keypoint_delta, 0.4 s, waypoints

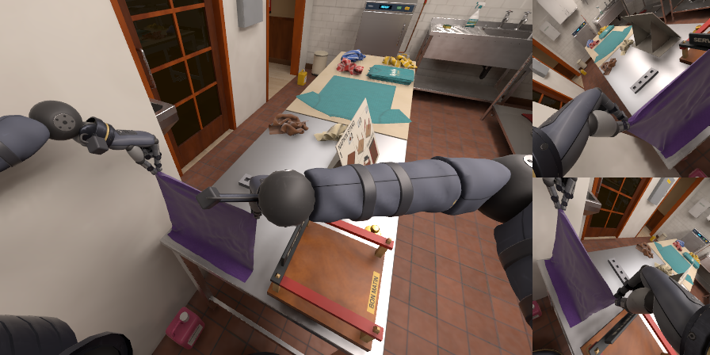R -23 400 290, -12 99 5, -9 -6 99, 0, tips 13 43 125, 20 51 126, 6 45 63, -10 43 56, -22 42 51. L -303 400 439, 7 100 2, -64 6 -77, 0, tips 16 -39 126, 19 -51 126, 6 -45 63, -10 -43 56, -22 -42 50. Base. Head 14 45. Camera 692, 0 71 71, 100 0 0

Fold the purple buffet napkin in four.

R518540537505501501506500510t503513495i499486494m500500500r500500500l501500500 L521540536499500506498499507t501482494i501515494m500500500r500500500l500500500 B500500500
